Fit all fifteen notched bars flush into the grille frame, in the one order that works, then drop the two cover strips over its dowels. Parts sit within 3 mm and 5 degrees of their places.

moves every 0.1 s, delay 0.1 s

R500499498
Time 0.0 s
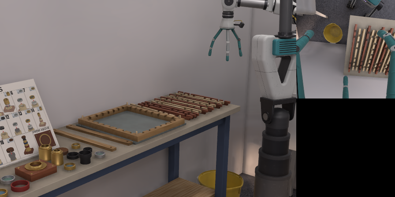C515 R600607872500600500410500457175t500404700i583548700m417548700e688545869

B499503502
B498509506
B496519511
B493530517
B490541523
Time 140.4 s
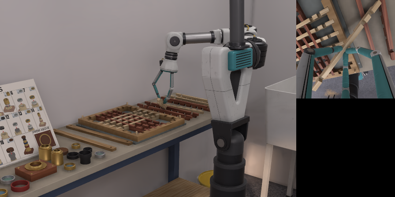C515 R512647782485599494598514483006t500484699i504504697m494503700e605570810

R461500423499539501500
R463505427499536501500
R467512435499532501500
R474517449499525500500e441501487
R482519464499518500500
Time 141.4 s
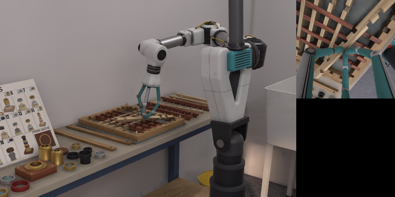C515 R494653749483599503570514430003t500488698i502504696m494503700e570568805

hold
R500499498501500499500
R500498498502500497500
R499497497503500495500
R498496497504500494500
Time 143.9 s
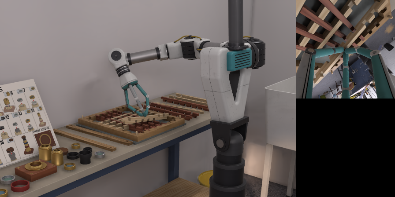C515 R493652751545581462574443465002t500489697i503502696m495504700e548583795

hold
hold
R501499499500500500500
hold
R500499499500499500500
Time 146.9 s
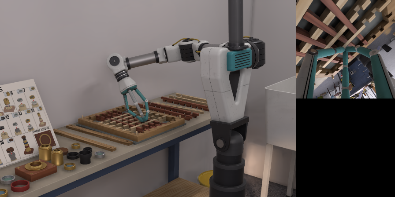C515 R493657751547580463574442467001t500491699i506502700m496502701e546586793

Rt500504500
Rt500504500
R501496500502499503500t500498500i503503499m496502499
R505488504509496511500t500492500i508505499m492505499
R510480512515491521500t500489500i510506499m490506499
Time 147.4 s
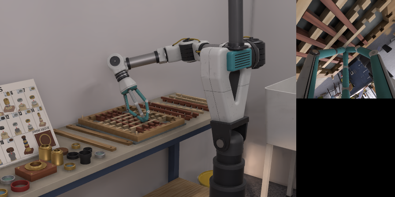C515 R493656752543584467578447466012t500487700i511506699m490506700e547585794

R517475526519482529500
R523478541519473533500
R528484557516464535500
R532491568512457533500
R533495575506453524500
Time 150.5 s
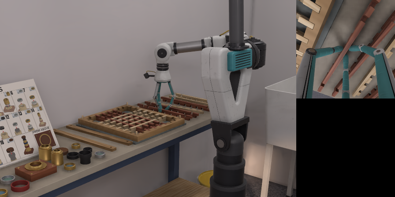C515 R514665814501600500564500577017t500486700i513508700m488508700e602578811

Ri496497500
Ri495496500
Ri495496500
Rt500502499i498498499m502498499
Rt500507498i494495497m508496498
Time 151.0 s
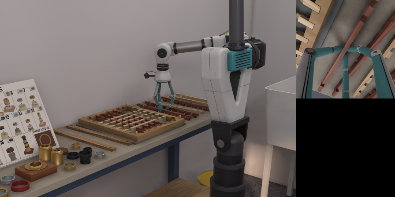C515 R514665814501600500564500577015t500484700i508506700m487507699e602578811

Rt500511496i490492494m513493495
R500497499t500512496i489491494m512492495
R500494499t500513496i491491495m506492497
R500489499t500512497i490491496m508493497
R500482499
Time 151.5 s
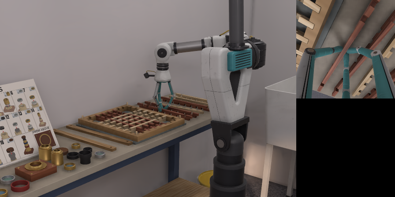C515 R514664815500600500564500577007t500486699i505506698m494506698e602578811

R501476498m508493496
R500471498
R500470498
R500472499
R500478499
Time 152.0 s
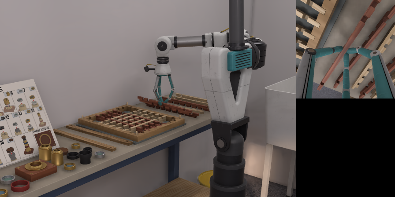C515 R514653814500600500564500577007t500486699i504506698m495506698e603575811

hold
hold
hold
R500498498
Rt500512496i492490495
hold
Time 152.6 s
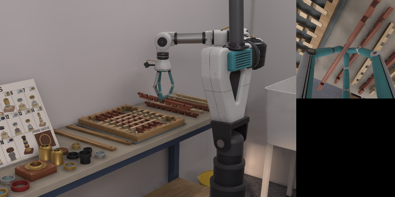C515 R514651815500600500564500577007t500486699i504506698m495506698e603574811

R498495496
R494490492498500501500
R486486482497500501500e490496500
R476485471496500502500e481496500
R464488458496500502500e469496499
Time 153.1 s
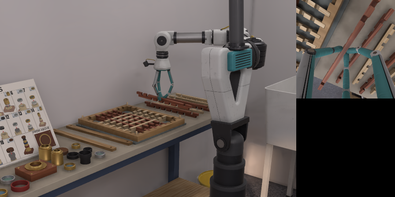C515 R511648811499600497564502577007t500485699i504505698m495506698e600573811

R455492447496500502500e457497497
R451500442496499501500m506493497
R453508443
R460516451
R470520464
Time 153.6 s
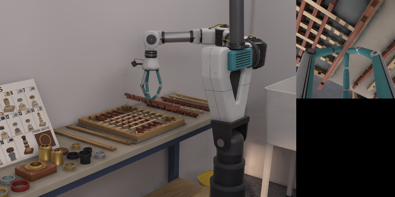C515 R493649790498600493563506577007t500485699i504505698m495505698e582573809

R482518476
R491511487i493490496
hold
hold
hold
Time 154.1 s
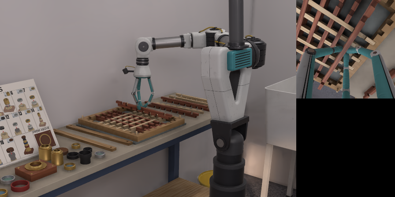C515 R489654785498600493563507577007t500485699i504505698m495505698e577575808

hold
R500502499501500499500
R500506499502501498500
R500510498
R500511498
R500511499
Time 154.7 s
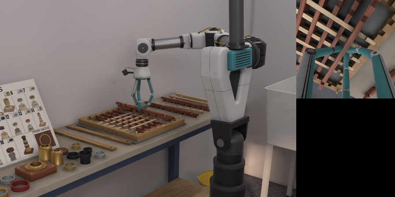C515 R489656785500600494564505577007t500485699i504505698m495505698e576576807

R500509499
R500508499
R500507498i494489496m506492496
R500506498
R500504499
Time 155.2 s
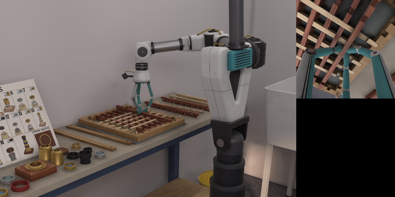C515 R489660785500600494564505577007t500485699i505505698m495505697e575578807

hold
R500501499
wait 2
Rt500507498i497495499m503496499
Rt500501500i500500501m500500501
Rt500499500i501500500m499500500
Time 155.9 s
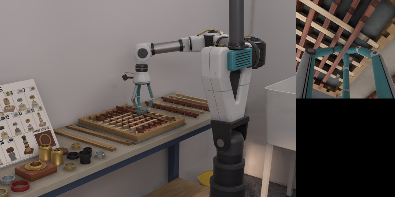C515 R489661785500600494564505577007t500485700i504505698m494505698e575578807

Rt500498500i502501500m499500500
Rt500498499i503501499m498501499
Rt500498500i504501500m497501500
Rt500498500i505502501m496502500
Rt500499500i505502501m495502500
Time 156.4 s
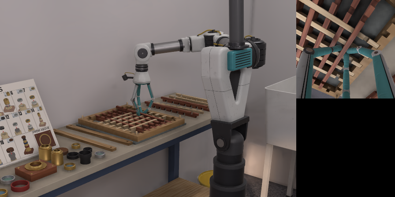C515 R489661785500600494564505577011t500481699i505506697m493506697e575578807

R500497498t500501500i506502502m495502501
R500495499m495502501
R500490499i506502502
R500483499502500500500i505501501m497501501
R502477501503500500500m500500501
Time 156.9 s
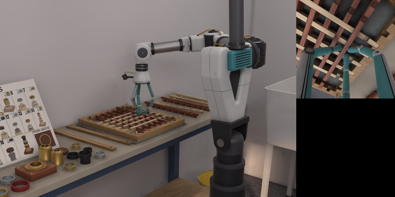C515 R489659785500600495564504577019t500482700i511509699m488509697e575577807

R507473505504500500500i503501500m499500501
R516476516504500500500m498500501
R528483529504500500500i503500500
R539491543m498500501e543493508
R549496555
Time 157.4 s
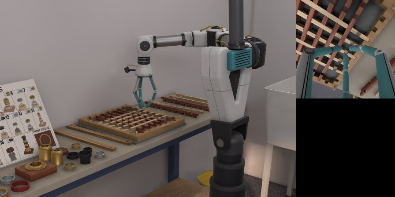C515 R494651791500600499564501577022t500482700i515509699m486509699e583573809

R555498563
R559499566m499500500
R560498568
R560498568
R560498568
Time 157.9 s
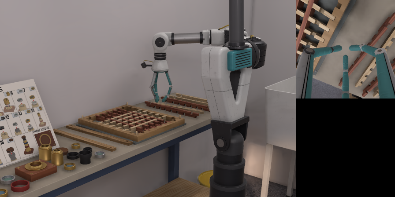C515 R517651818499600500564501577023t500482700i515509699m484509699e607573811

R560499568
R560499567e540502494
R560499567501499499500e533500494
R557502564e525500495
R553508560
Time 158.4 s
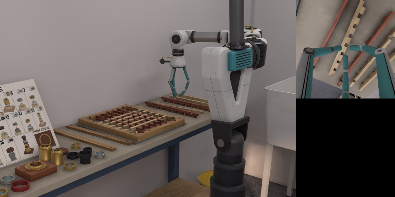C515 R538651843500600499563501577023t500482700i515509699m484509699e622574808

R544515549
R533520537
R521518523
hold
hold
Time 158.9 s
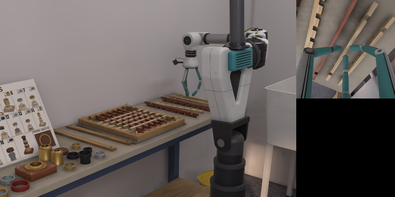C515 R553657860500600500563500578023t500482700i515509699m484509699e626576807

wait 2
R500499498
hold
R500502498
R501507498
R501511498500501500500
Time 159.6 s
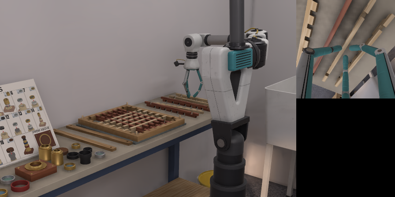C515 R554659860500600500563500578023t500482700i515509699m484509699e626576807

R500513498
R500511499
R500509499
R500507499
R500504498
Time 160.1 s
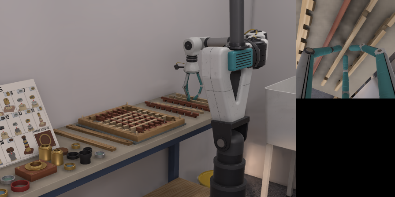C515 R554664860500600500564500577023t500482700i515509699m484509699e625578808

hold
hold
hold
Rt500505500i497498500m504498500
hold
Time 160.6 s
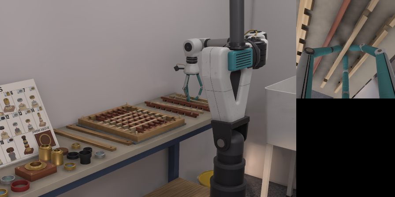C515 R554665860500600500564500577021t500483700i515508699m485508699e625578808

Rt500505500i497498501m504498500
Rt500500499i501500501m504497500
Rm504497500
Rm505497500
Rt500503500i496498499m502498499
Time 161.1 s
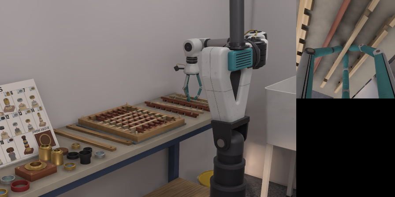C515 R554665860500600500564500577017t500484699i514508700m491507700e625578808

Rt500508498i490495497m506495497
Rt500512496i486492494m510492494
Rt500512495i489492495m511491494
R500497499t500512496i495493497m508491496
R500494499t500510497i498492499m506491497
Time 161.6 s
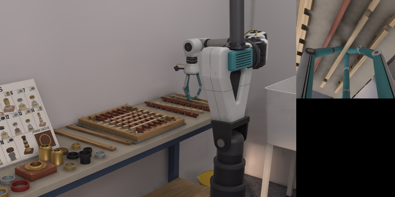C515 R554665860500600500564500577008t500486699i506506697m495506698e625578808

R500489499i498492498m505490497
R500482498i492493497m508492496
R500476498
R501471498
R500470498
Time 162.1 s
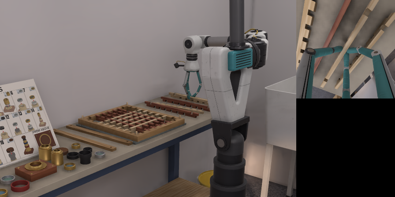C515 R554659860500600500564500577007t500485699i505506698m495506698e626577807

R500471498
R500478498
R500485498
hold
hold
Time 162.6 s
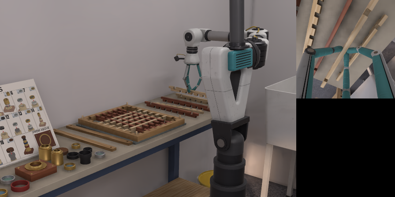C515 R554651860500600500564500577007t500485699i505506698m495506698e626575807

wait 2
R495493495499497501500
R488488489498494501500
R475485479497488502500
R462487468497483502500
R448491457497477501500e472496506
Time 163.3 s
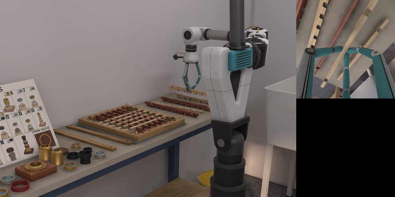C515 R548648855499600498556503583007t500485699i505506698m495506698e624574808

R439495450497472501500e464497507
R433497445497469500500e456498507
R431498443498468500500e451498506
R430498442499468500500t500511496i494493496m507491496
R430498442499469501500
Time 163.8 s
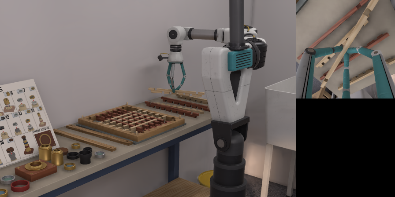C515 R525647838500600494523506597007t500485699i505506698m495506698e607572810

R430498442500469501500
R431499442500469501500
R431499442500468500500
R431498442500468500500
R430498442500468500500e430498484
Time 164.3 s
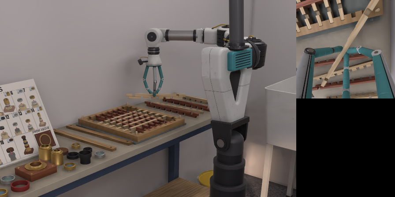C515 R498647816502600494481506598007t500485699i505506697m495505698e582573809

R430498442500468501500
R430499442500468501500
R432500443500469501500
R436506447500471501500
R443512452501474501500
